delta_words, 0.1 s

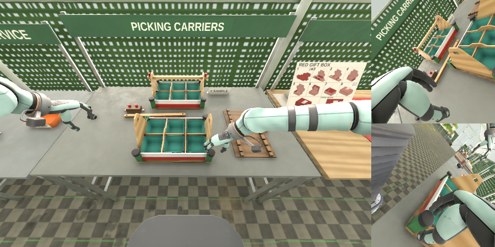R 124 474 266, -1 100 0, -100 -1 0, 43, tips 12 11 105, 17 66 106, 3 67 105. L -360 337 302, 0 100 0, -34 0 -94, 45, tips 13 -11 105, 18 -68 106, 3 -68 105. Base. Head 0 42. Camera 578, 0 75 66, 100 0 0

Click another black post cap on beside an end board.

R right 12 down 4 open 1t500500500i500500500m500500500 L right 1 up 1 tipaway 0 open 1t500500500m500500500 B500500500
